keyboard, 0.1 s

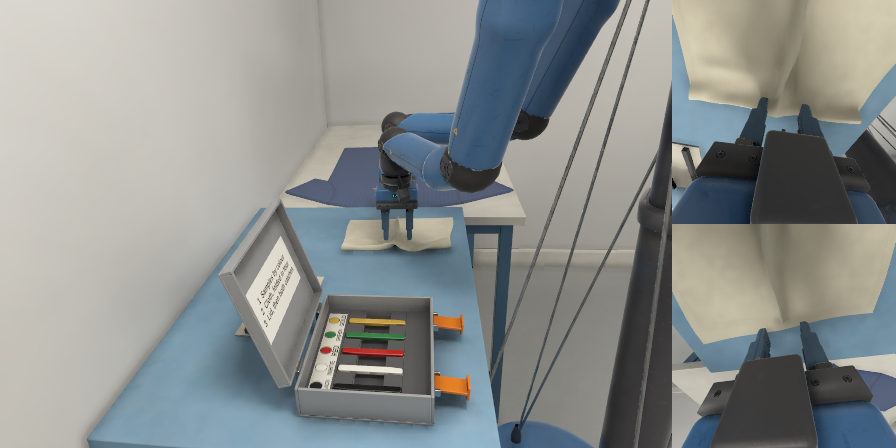R 132 542 1301, 0 100 0, -99 0 12, 45. L 113 540 1135, 0 100 0, 99 0 -12, 45. Base. Camera 579, -3 41 91, 100 7 0

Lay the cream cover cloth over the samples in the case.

R> f6 L> d1 f7 w1
